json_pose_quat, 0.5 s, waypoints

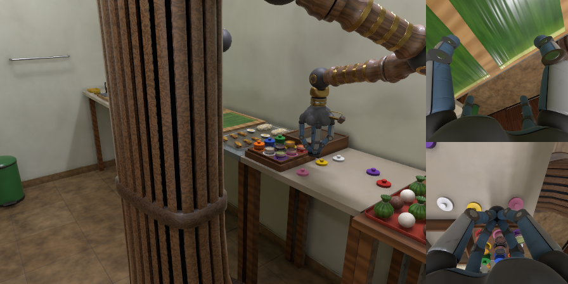R 516 -147 96, 0 0 -100, -57 82 0, 10, tips 0 -15 179, 15 0 179, 0 15 179, -15 0 179. L 617 736 164, 0 0 -100, 0 -100 0, 195, tips 0 110 179, 110 0 179, 0 -110 179, -110 0 179. Base. Camera -667 -752 581, 67 67 -34, 70 -71 -2
{"right": {"position": [0.516, -0.147, 0.096], "rotation": [0.001, 0.301, -0.954, 0.001], "gripper": 0.010, "thumb": [0.000, -0.015, 0.179], "index": [0.015, 0.000, 0.179], "middle": [0.000, 0.015, 0.179], "ring": [-0.015, 0.000, 0.179]}, "left": {"position": [0.617, 0.736, 0.164], "rotation": [0.001, -1.000, 0.000, 0.001], "gripper": 0.195, "thumb": [0.000, 0.110, 0.179], "index": [0.110, 0.000, 0.179], "middle": [0.000, -0.110, 0.179], "ring": [-0.110, 0.000, 0.179]}, "base": [0.000, 0.000, 0.000]}

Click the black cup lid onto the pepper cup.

{"right": {"position": [0.527, -0.032, 0.115], "rotation": [0.000, 0.302, -0.953, 0.000], "gripper": 0.000, "thumb": [0.000, -0.001, 0.171], "index": [-0.006, 0.000, 0.166], "middle": [0.000, -0.005, 0.166], "ring": [0.006, 0.000, 0.166]}, "left": {"rotation": [0.000, -1.000, 0.000, 0.001]}}
